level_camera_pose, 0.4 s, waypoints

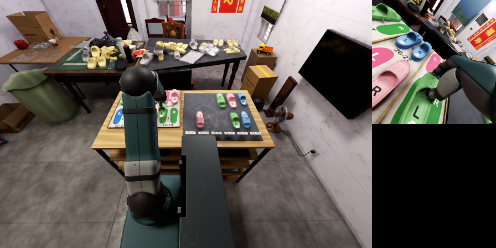R -172 655 725, -3 100 7, -2 -7 100, 31, tips 15 24 123, 21 70 125, 4 70 125. Base. Head -90 50. Camera 746, 0 77 64, 100 0 0
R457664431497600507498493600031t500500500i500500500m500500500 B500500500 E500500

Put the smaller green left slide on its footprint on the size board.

R457673431497600508497492600017t501509499i500492499m500496499
